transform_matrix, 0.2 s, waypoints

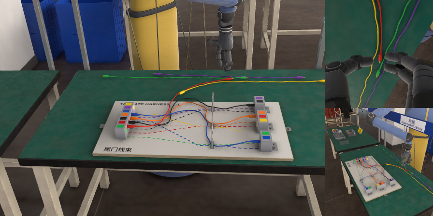R 535 -96 74, 0 0 -100, -86 52 0, 25, tips 0 -24 158, 15 23 160, -15 23 160. Base. Camera 1666 -1317 882, -68 51 -52, 62 78 -6
matrix: -0.518 -0.855 -0.004 0.535 -0.855 0.518 -0.002 -0.096 0.004 0.002 -1.000 0.074; gripper: 0.025; thumb: 0.000 -0.024 0.158; index: 0.015 0.023 0.160; middle: -0.015 0.023 0.160
base: 0.000 0.000 0.000

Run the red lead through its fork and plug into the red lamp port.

matrix: -0.518 -0.855 -0.005 0.534 -0.855 0.518 -0.003 -0.094 0.005 0.002 -1.000 0.054; gripper: 0.024; thumb: 0.000 -0.024 0.159
